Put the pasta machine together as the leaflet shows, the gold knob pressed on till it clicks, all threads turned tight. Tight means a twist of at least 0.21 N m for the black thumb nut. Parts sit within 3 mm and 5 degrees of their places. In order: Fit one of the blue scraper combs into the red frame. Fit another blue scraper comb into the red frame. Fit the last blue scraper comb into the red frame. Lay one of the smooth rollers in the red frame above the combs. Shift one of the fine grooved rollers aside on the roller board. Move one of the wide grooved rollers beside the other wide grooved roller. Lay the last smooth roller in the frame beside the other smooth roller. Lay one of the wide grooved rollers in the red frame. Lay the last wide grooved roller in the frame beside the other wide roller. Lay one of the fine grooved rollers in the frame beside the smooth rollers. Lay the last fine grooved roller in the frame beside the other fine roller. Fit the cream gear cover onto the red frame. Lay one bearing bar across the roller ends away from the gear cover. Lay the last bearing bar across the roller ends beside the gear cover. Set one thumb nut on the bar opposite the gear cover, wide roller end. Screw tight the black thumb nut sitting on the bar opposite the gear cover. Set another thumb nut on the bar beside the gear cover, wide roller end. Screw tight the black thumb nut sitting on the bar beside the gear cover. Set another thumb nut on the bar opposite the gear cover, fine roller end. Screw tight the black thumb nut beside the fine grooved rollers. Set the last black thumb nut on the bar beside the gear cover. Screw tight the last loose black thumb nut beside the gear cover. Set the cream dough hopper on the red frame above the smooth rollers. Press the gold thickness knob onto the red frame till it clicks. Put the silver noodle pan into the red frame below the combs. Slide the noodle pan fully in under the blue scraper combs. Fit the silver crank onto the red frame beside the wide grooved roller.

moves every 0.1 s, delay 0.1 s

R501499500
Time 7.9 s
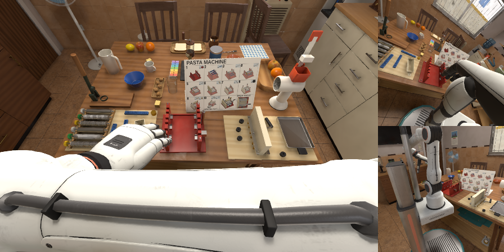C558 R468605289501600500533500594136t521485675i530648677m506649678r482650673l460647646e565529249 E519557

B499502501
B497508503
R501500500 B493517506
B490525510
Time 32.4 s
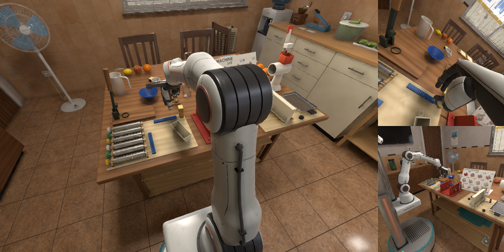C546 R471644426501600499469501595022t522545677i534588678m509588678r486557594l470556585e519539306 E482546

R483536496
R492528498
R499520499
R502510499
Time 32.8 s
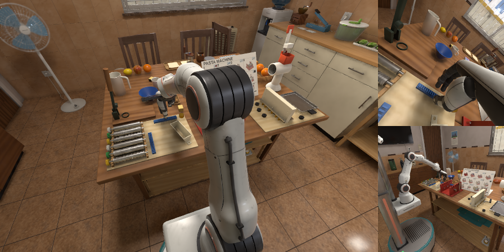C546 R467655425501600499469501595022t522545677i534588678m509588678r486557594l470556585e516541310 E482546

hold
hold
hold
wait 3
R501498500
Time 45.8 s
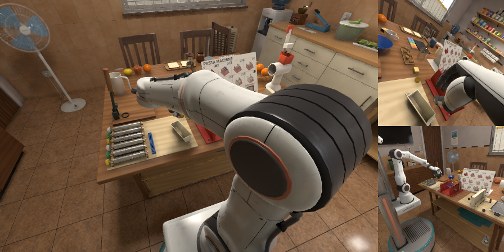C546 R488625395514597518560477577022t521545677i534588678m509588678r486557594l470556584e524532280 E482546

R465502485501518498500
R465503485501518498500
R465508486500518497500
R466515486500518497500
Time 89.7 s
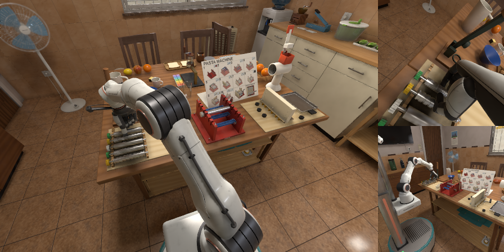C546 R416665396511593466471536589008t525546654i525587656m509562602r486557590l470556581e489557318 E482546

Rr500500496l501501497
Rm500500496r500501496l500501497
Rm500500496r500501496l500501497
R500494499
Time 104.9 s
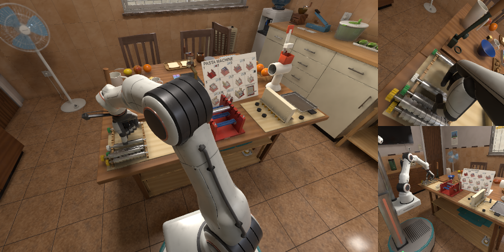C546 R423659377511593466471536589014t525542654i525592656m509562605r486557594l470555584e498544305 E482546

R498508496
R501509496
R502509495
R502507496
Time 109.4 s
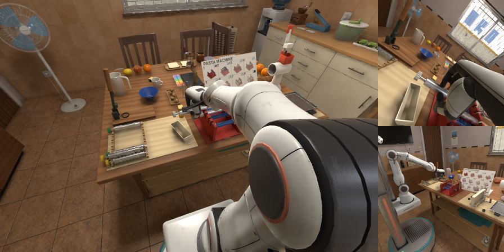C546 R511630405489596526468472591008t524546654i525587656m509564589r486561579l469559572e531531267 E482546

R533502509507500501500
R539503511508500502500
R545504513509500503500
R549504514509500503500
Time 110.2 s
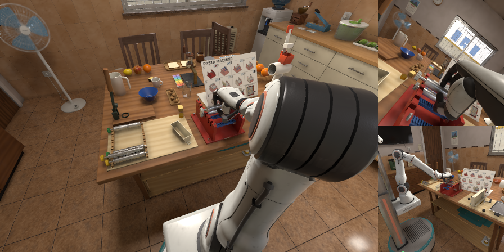C546 R544633416481586547470449581008t524546654i525587656m509564589r486561579l469559572e536532284 E482546

R505500501501501500500
hold
hold
hold
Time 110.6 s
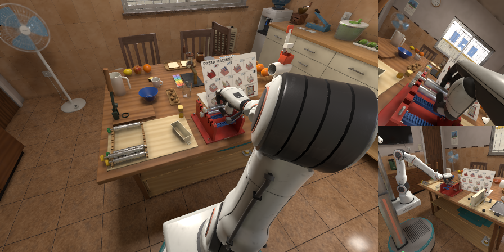C546 R545633416481586547471449581008t524546654i525587656m509564589r486561579l469559572e537532285 E482546

hold
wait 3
R498499499
hold
R499499499
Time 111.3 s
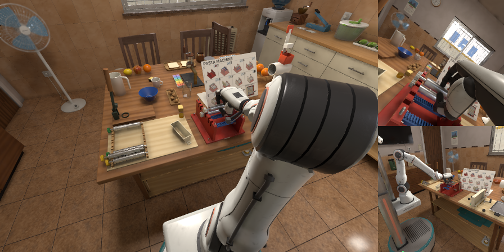C546 R544633416482586547471449581008t524546654i525587656m509564589r486561579l469559572e537532285 E482546

hold
hold
R500505500
R500512500
R499517500
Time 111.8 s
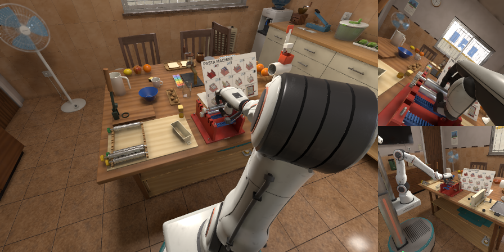C546 R544635416482586547471449581008t524546654i525587656m509564589r486561579l469559572e538533287 E482546

R499517499
R500516499
R500515499500500501500
R500512500
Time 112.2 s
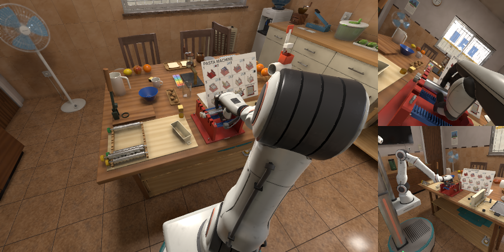C546 R544643416481586547471449581008t524546654i525587656m509564589r486561579l469559572e540534292 E482546

R500508500
R500503500
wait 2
R500499500500500500500
hold
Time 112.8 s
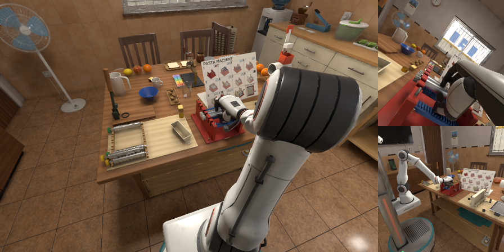C546 R544645416480586548471448581008t524546654i526586656m509564589r486561579l469559572e540534293 E482546

hold
hold
R500499499
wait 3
R500499500t502508497i501493497
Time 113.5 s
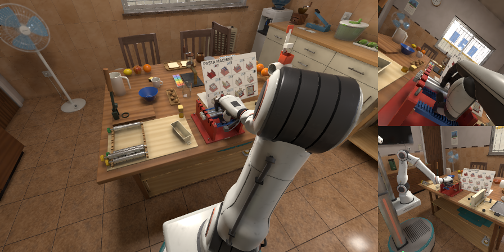C546 R544645416480586548472449581008t524546654i526586656m509564589r486561579l469559572e540534293 E482546

Rt500502499i500498499
Rt500499500i500501500
Rt500499500i500502500
Rt500498500i500503500
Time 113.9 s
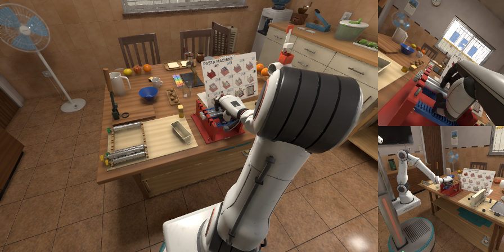C546 R544645416480586548471449581011t525543655i525588656m509564589r486561579l469559572e540534293 E482546

Ri500503500r501500500l499500500
Rt500499499
hold
Rr499500500l501500500
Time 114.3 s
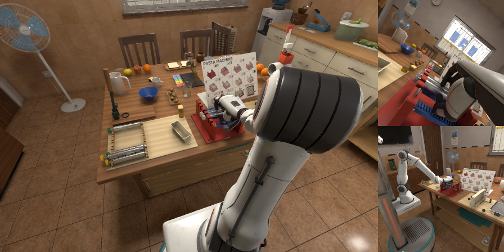C546 R544645416481586547471449581014t524542654i525590656m509564589r487561579l468559572e540534293 E482546

Rt500499500
hold
hold
R501495496500500499500
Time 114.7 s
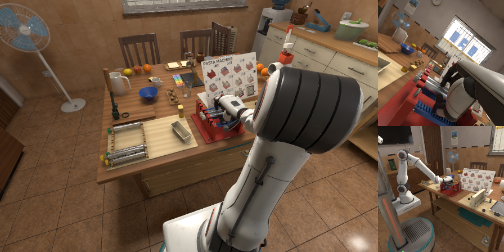C546 R544645416481586547471449581014t524542654i525590656m509564589r486561579l468559572e540534293 E482546

R501489492
R494477489500500499500m500499505r500499502l501499502
R485469487499500499500i499501500m500498510r500499505l502496504
R471470484497500499500m500497511r500495507l501498505
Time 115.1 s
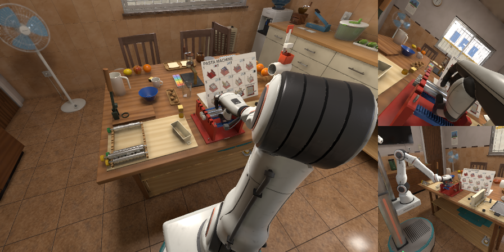C546 R540634411482587546471450582014t524541654i525591656m509562597r486559583l469557575e535532283 E482546

R459477481495500498500m500500508r500498509l501497505
R453485480494500497500m500500506r500500506l501499508
R454491480494500498500r500501505
R462495484494500499500r500500503l500501504
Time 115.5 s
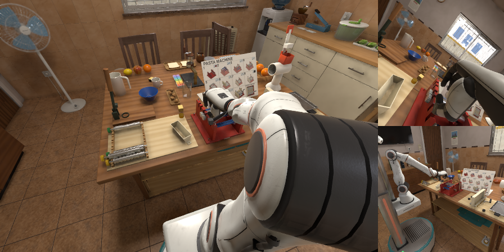C546 R520629402486591538470459586014t524541654i524591656m509562604r486558591l470555583e529531264 E482546

R471498488493500500500m500500501r500500503l500500502
R478498492491499500500r500499502
R481499494490499500500
R480499493490500499500
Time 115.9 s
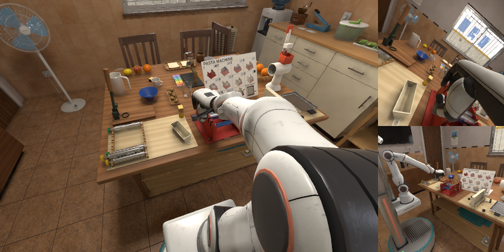C546 R511629398487595528469470590014t524541654i524591656m509562605r486557594l470555585e530532260 E482546

R477498492490500498500
R475498491491500498500
R473499490492500497500
R471499488494500496500
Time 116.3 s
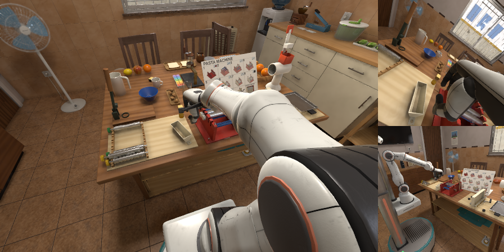C546 R500629394491599514468484593014t524541654i524591656m509562605r486557594l470555585e532532260 E482546

R468498486495500496500
R464498484496499496500
R460499483498499496500
R456500481499500497500
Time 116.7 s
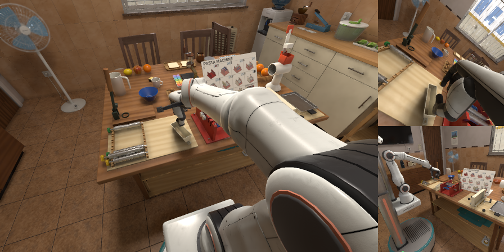C546 R485628387498600509467491594014t524541654i524591656m509562605r486557594l470555585e535532260 E482546

R454499479501500499500
R453499477503500501500
R452500476504500503500
R452501477503500504500
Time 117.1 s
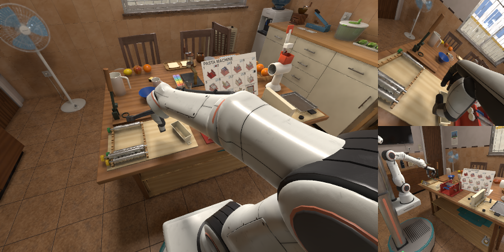C546 R461628376498599514468486594014t524541654i524591656m509562605r486557594l470555585e539532262 E482546

R453501478499500503500
R452503479495500501500
R453510480494500499500
R457518482494500498500
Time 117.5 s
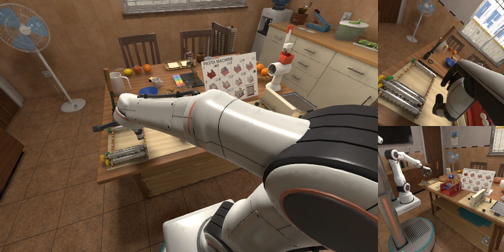C546 R443630368499599510468490594014t524541654i524591656m509562605r486557594l470555585e533531270 E482546

R461528483494500499500
R466536486495500500500
R473538489496500500500
R479537491497500500500
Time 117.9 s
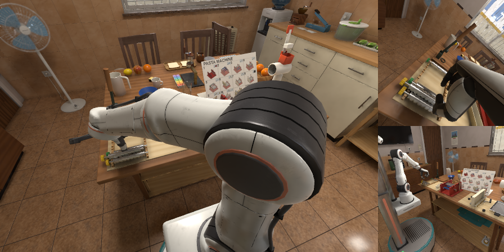C546 R428645361502600503469498595014t524541654i524591656m509562605r486557594l470555585e519532280 E482546

R489531495
R498523499
R502512500
hold
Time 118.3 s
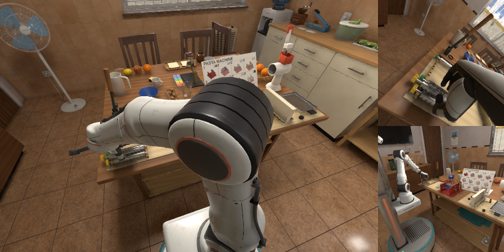C546 R424655360502600502469499595014t524541654i524591656m509562605r486557594l470555585e513534283 E482546

hold
hold
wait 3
R502499500
hold
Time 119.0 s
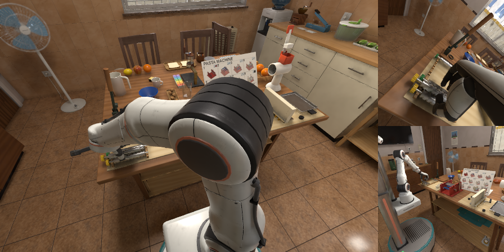C546 R425655360501600502469499595014t524541654i524591656m509562605r486557594l470555585e513534283 E482546

R502499500
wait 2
R501500500
R498504499499500501500
R496509497498500501500
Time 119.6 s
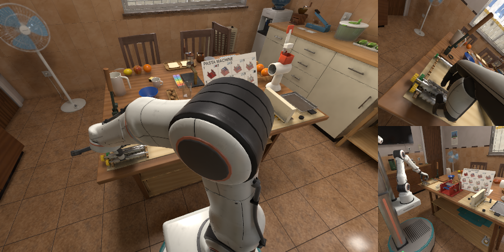C546 R424656360501600501469499595014t524541654i524591656m509562605r486557594l470555585e512534284 E482546

R498511498498500501500
R500511499
R501507500
hold
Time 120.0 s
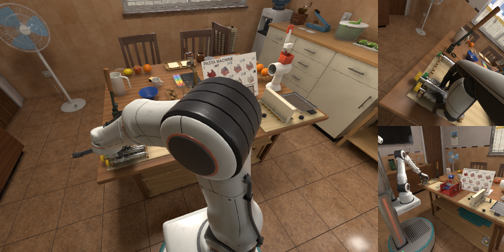C546 R423660359500600500469500595014t524541654i525591655m509562605r486557594l470555585e510535285 E482546

hold
Rt500503501i500499502
Rt500505500i500497501
Ri500496501
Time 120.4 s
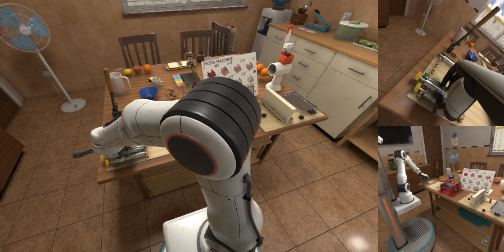C546 R423660359500600500469500595011t524544654i525589656m509562605r486557594l470555585e510535285 E482546

Rt500503500i500496501
Rt500498501i500496501
Rt500500499i500499500
Rt501505497i501495497m500500497r500501497l501501497
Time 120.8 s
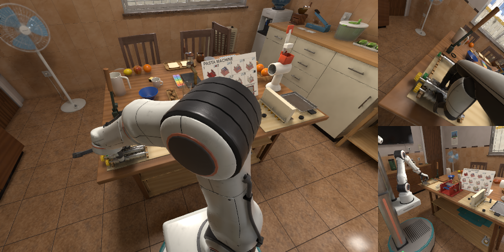C546 R423660359500600500469500595008t524545654i525587656m509562605r486557594l470555585e510535285 E482546

Rt501509496i502491495m500500495r500500496l501501496
Rt501510496i502490496r500500496
Rt501511496i502489496m500500495r500500496l501501496
Rm500500496r500500496
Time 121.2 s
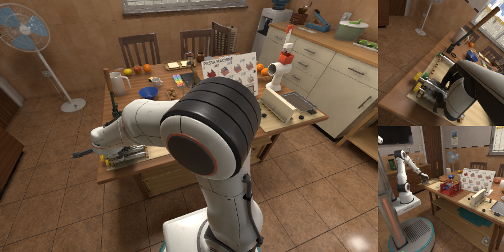C546 R423660359500600500469500595008t525545654i525587656m509562599r486557589l470556580e510535285 E482546

Rm500500496r500500496l501501497
Rm500500496r500501496l500501497
R501500499m500500496r499501496l500501497
R502492499m500500496r499501496l500501497
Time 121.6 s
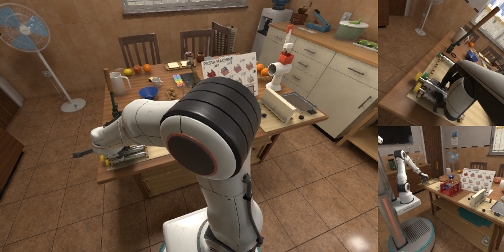C546 R423660359500600500469500595008t525545654i525587656m509562593r486558584l470558576e510535285 E482546

R503482499m500501496r499501497l500501497
R510474503
R519471507501500500500t501511495m500502498r500502498l500501498
R532474512502500501500
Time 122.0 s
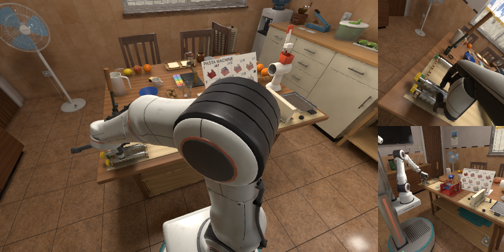C546 R428651361500600500469500595008t525545654i526586657m509563589r486559581l469559573e517533281 E482546

R542477515502500501500
R546479517502499500500r499502499
R547478517502500500500
R547478517502500500500
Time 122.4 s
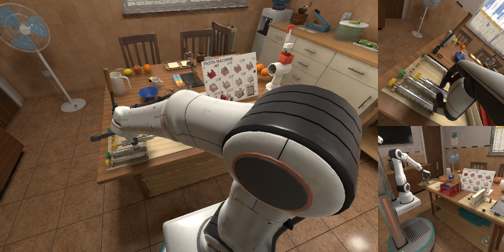C546 R449640369498600504468496595009t525545654i526586657m509564589r485561579l469560572e530531273 E482546

R546478517502500501500
R547479517503500500500
R548480517
R547484518499500498500
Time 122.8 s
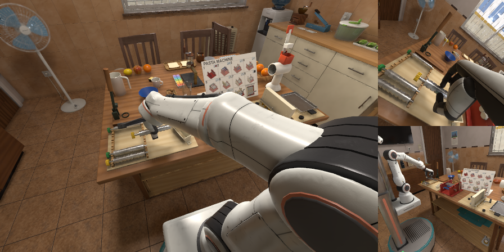C546 R467633375497600506467493594009t525545654i526586657m509564589r485561579l469560572e538532262 E482546

R547488519497500497500
R548492520497500498500
R550496520
R550499518501500501500
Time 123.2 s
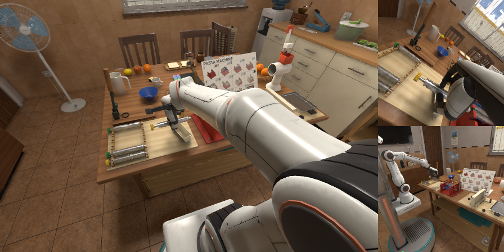C546 R488629384497600502467497594009t525545654i526586657m509564589r485561579l469560572e535532259 E482546

R551500518504499502500
R548501516506500501500
R545503514508500500500
R544503514508500500500
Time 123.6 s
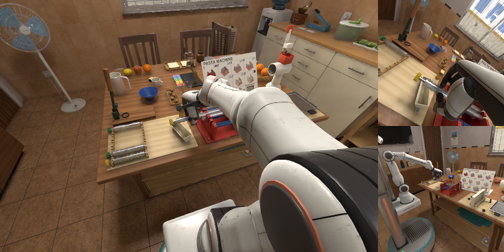C546 R511630392493599512466487593009t525545654i526586657m509564589r485561579l469560572e531532259 E482546

R546503516506500500500
R548504517503500500500
R550504518503500500500
R550504518503500500500
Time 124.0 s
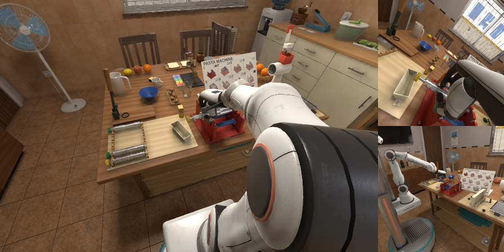C546 R529631399492598517467481592009t525545654i526586657m509564589r485561579l469560572e530531268 E482546

R548504517502500500500
R541503515502500500500
R530501511
R516500505
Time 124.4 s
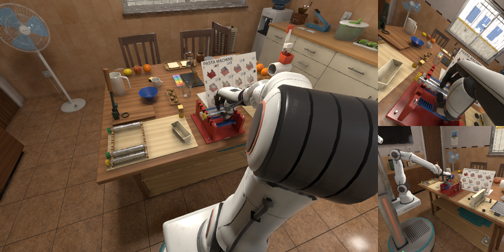C546 R546633406490598519466478592009t525545654i526586657m509564589r485561579l469560572e534531279 E482546

R505499501
hold
hold
hold
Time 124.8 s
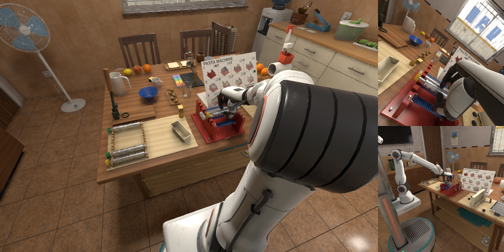C546 R548633406491598520466478592009t525545654i526586657m509564589r485561579l469560572e534531280 E482546

hold
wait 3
R499499499
hold
R499499499
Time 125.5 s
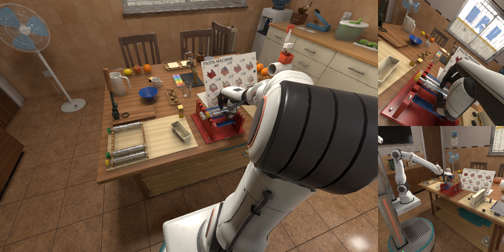C546 R548633406491598520466479592009t525545654i526586657m509564589r485561579l469560572e534531279 E482546

hold
hold
R499506500500499501500
R499513501
R499517500500499501500
